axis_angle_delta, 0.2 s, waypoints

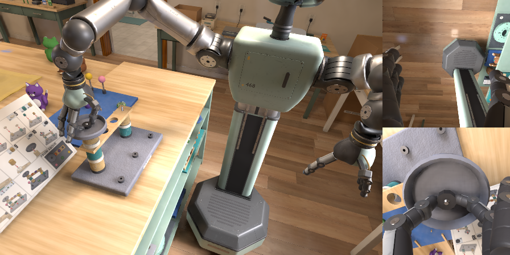R 493 -544 1097, -1 1 -100, 97 -24 -1, 22, tips 0 -21 144, 23 84 143, 0 19 146, -23 77 145. L 415 250 1092, 0 0 -100, 0 -100 0, 126, tips 0 76 145, 23 -74 147, 0 -74 147, -23 -74 147. Base. Camera 980 -34 1611, -75 -22 -63, -33 94 7

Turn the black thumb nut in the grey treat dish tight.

right position: 0.0 0.0 0.0; rotation: -0.01 0.02 -1.00 21.8; gripper: 0.7; thumb: 0.0 1.8 -0.7; index: 0.0 0.5 -0.3; middle: 0.0 -2.9 -1.4; ring: 0.0 0.0 0.0
left position: 0.0 0.1 0.0; rotation: -0.37 -0.92 -0.12 0.1
base: 0.0 0.0 0.0
